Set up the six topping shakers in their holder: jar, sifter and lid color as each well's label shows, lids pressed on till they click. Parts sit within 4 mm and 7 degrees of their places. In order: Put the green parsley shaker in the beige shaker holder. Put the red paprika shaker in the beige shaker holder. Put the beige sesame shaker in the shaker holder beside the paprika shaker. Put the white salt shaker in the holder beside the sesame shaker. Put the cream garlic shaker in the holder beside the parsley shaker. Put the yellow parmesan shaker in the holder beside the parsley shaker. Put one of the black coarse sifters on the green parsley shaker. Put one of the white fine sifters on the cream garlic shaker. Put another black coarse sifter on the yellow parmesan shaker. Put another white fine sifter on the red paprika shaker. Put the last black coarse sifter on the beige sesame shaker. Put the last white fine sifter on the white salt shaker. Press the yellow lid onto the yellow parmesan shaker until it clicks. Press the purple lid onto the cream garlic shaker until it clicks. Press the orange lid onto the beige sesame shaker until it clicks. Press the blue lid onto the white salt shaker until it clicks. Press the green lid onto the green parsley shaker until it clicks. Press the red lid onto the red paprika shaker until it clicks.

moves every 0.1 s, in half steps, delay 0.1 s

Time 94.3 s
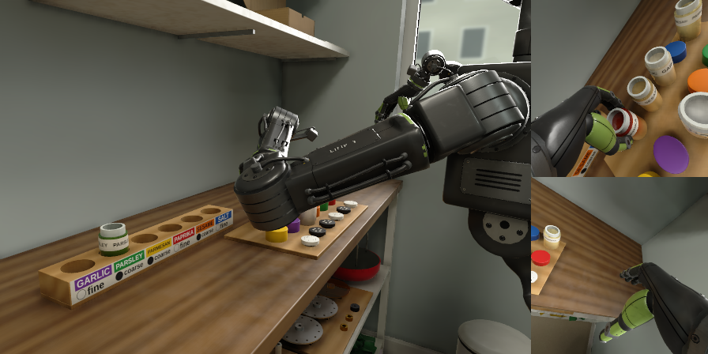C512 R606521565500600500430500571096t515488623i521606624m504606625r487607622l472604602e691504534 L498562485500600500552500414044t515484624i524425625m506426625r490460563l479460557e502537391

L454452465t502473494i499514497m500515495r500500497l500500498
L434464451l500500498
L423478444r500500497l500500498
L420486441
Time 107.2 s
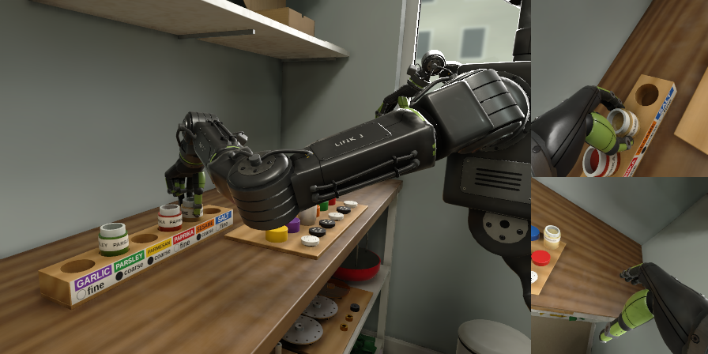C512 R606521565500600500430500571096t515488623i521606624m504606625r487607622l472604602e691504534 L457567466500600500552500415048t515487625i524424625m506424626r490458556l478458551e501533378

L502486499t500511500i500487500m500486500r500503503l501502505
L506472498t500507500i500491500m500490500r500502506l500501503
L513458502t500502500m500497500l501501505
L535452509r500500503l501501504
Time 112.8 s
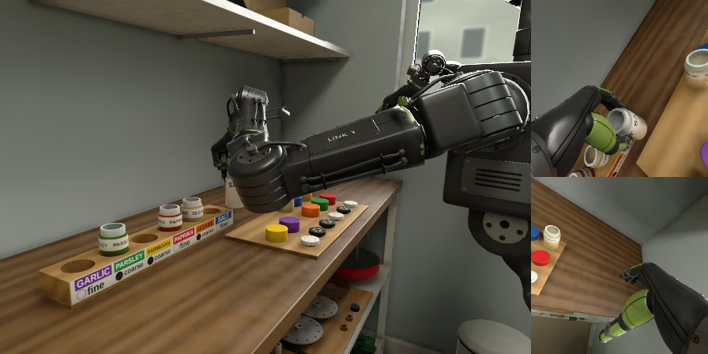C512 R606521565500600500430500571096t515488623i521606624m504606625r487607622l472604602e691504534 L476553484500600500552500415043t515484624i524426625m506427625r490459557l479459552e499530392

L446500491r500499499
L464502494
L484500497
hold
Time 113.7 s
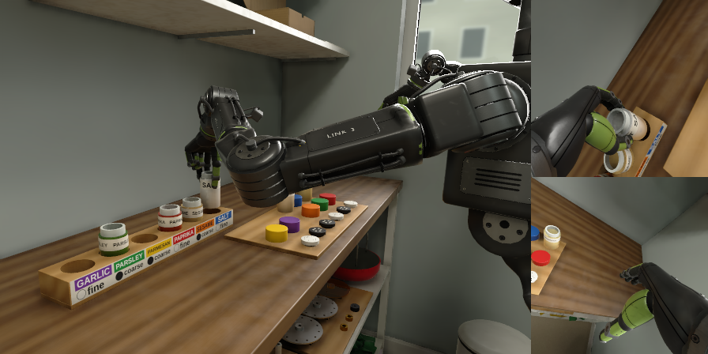C512 R606521565500600500430500571096t515488623i521606624m504606625r487607622l472604602e691504534 L465554483500600500552500415043t515484624i524426625m506427625r490458556l478458551e499529393

L501512497
L501516496
L501522496
L501532497
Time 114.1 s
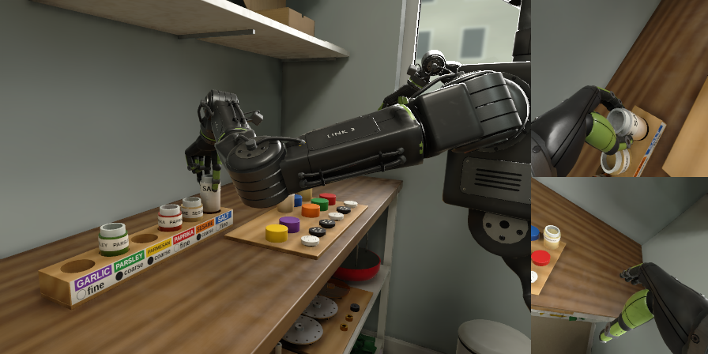C512 R606521565500600500430500571096t515488623i521606624m504606625r487607622l472604602e691504534 L465556483500600500552500415043t515484624i524426625m506427625r490458556l478458551e499529392

L501542497
L501538497
L501528497
L499514498
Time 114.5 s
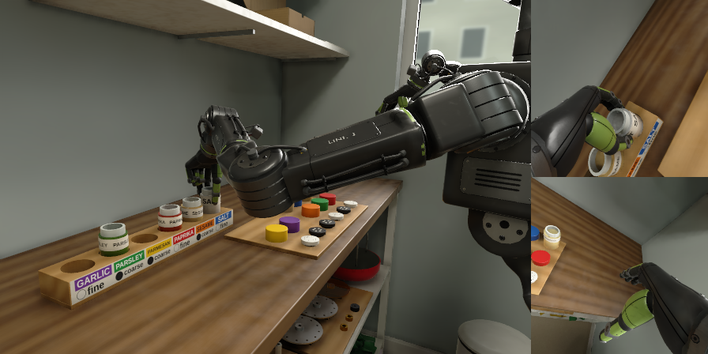C512 R606521565500600500430500571096t515488623i521606624m504606625r487607622l472604602e691504534 L465566483500600500552500415043t515484624i524426625m506427625r490458556l478458551e500534390

hold
L501498497
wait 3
Lt501486498i499507499m500507499
L501496497t501500500i500501500m500501500
Lt500502500i500498500m500498500
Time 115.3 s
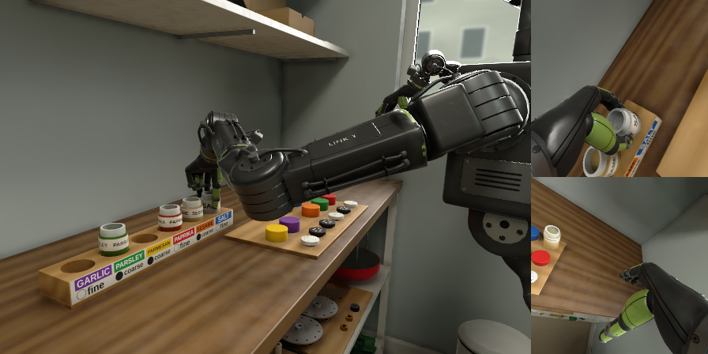C512 R606521565500600500430500571096t515488623i521606624m504606625r487607622l472604602e691504534 L465567483500600500552500415044t515485624i524425625m506426625r490458556l478458551e500534390

Lt500504500i500496500m500496500
L501492497t500508500i500489500m500488500r500501502l500501501
L502486499t500511500i500487500m500486500r500503503l501503503
L513480508t500507500i500491500m500490500r500501506l500502505
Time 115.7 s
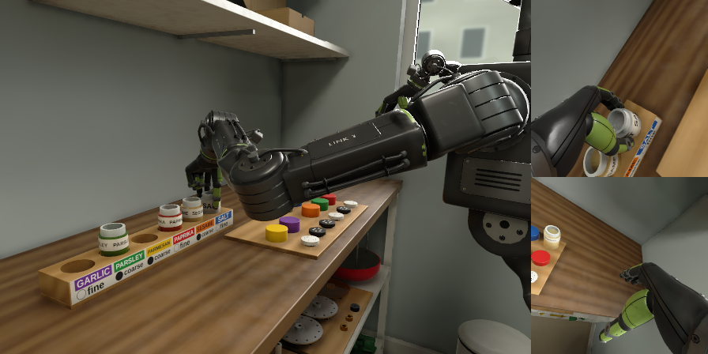C512 R606521565500600500430500571096t515488623i521606624m504606625r487607622l472604602e691504534 L465566483500600500552500415059t515492625i524417625m506418626r490459557l478459551e500533391

L529476517500498500500t500502500r500500504
L552476533500496500500r500500503l500500502
L571478545500496500500r500500502l501500502
L580480553500494500500t500499500r500500502
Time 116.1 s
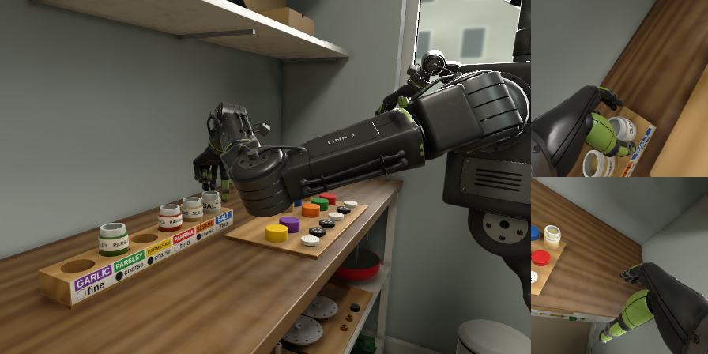C512 R606521564500600500430500571096t515488623i521606624m504606625r487607622l472604602e691504534 L474561488500600500554500416070t515496625i524411625m506411626r490460562l478461556e501533396

L582484554500494500500r500500502
L585486555500494500500r500500502l500500502
L585486555500494500500r500500502e517496566
L585486555500494500500l500500502e520494569
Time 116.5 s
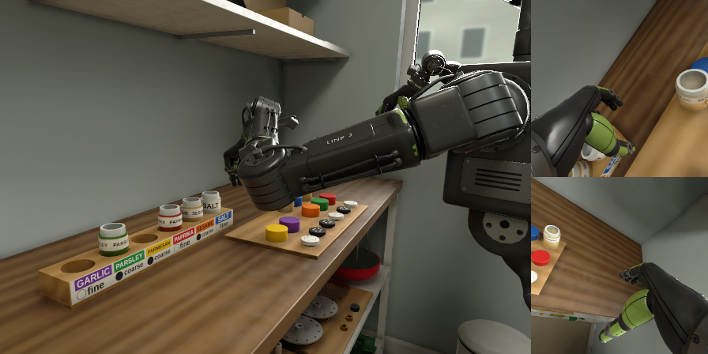C512 R606521565500600500430500571096t515488623i521606624m504606625r487607622l472604602e691504534 L492558501500600500558500418069t515495625i524411625m506411626r490460565l479461558e504534410

L582486554500494500500e525494572
L577488549500494500500
L568488542500494500500
L549492532
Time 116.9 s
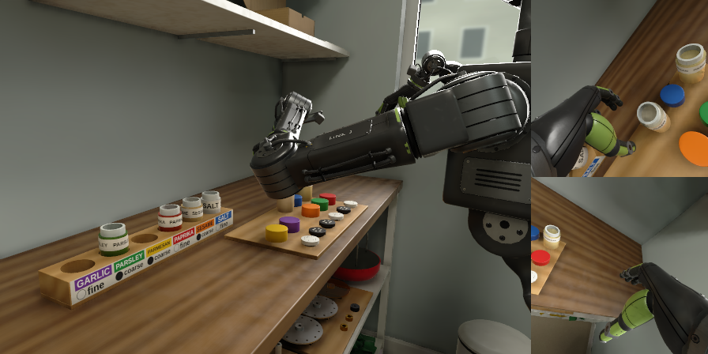C512 R606521565500600500430500571096t515488623i521606624m504606625r487607622l472604602e691504534 L510556513500600500562500421069t515495625i524411625m506411626r490460566l479461560e509533424

L534494520
L515496507
hold
hold
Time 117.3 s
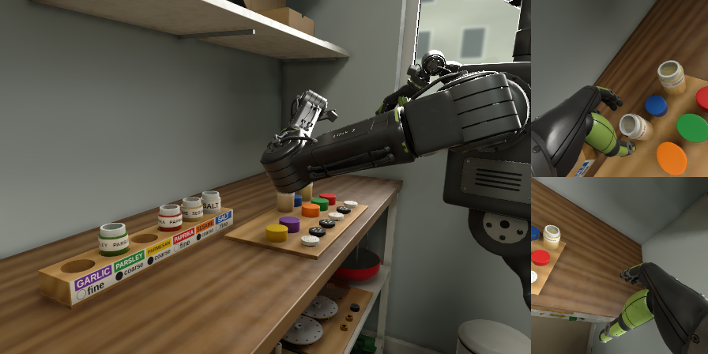C512 R606521565500600500430500571096t515488623i521606624m504606625r487607622l472604602e691504534 L516555518500600499562500422069t515495625i524411625m506411626r490460566l479461560e511532428

hold
L501516497502498499500t500496500i500505500m500505500
L501534497
L501540496t500496500i500505500m500505500
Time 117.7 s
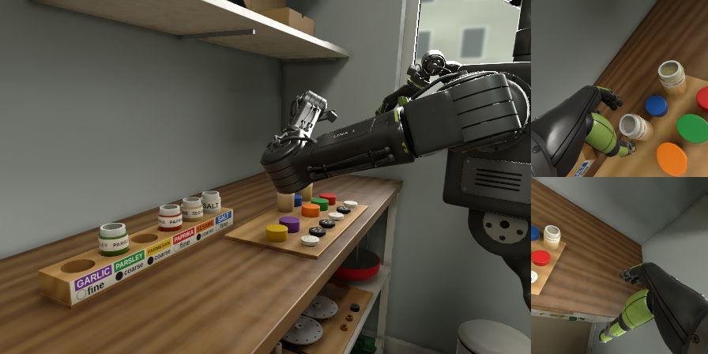C512 R606521565500600500430500571096t515488623i521606624m504606625r487607622l472604602e691504534 L516556518500600500563500422067t515495625i524412625m506412626r490460566l479461560e512533428

L501538496t500496500i500505500m500505500
L501530496t500496500i500505500m500505500
L499520498t500496500i500505500m500505500
L499508498t500496500i500505500m500506500
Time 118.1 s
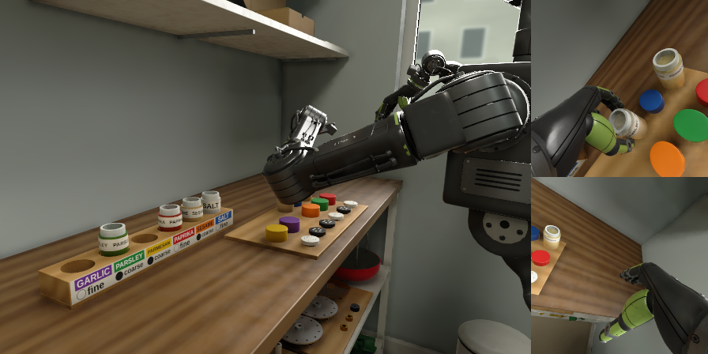C512 R606521565500600500430500571096t515488623i521606624m504606625r487607622l472604602e691504534 L516565517500600500563500422055t515489625i524419625m506419626r490460566l479461560e513538426

Lt500496500i500505500m500506500
Lt500496500i500505500m500506500
Lt500499500i500501500m500501500
L501498496t500489498i499504499m500504498r500500499l500500499
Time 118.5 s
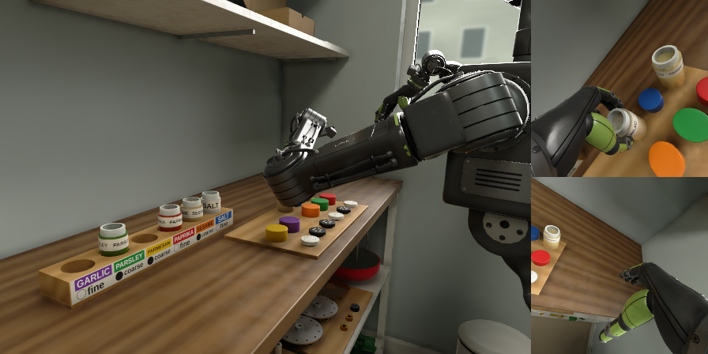C512 R606521565500600500430500571096t515488623i521606624m504606625r487607622l472604602e691504534 L516566518500600500563500422047t515487625i524424626m506425626r490460566l479461560e513538425

L501494496t501479496i499508498m500508497r500500497l501500497
L499478496t502473495i499512498m500512496
L493458492t502475495i499513498r500500497l501499497
L479452469t502474494i498515497m500515496r500500497l501500498
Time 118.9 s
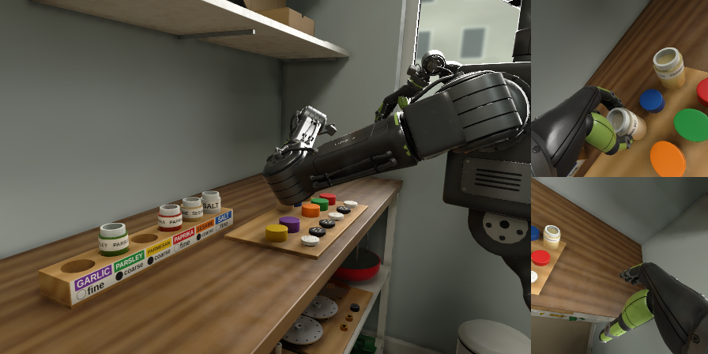C512 R606521565500600500430500571096t515488623i521606624m504606625r487607622l472604602e691504534 L515562517500600500563500422044t516483624i524424625m506425625r490460563l479461556e512537426

L457454445500498500500l500500498e466478459
L443460429t501474494r500500497l500500498
L439468422500498500500
L436476419500496500500m499514496r500499497l500499498
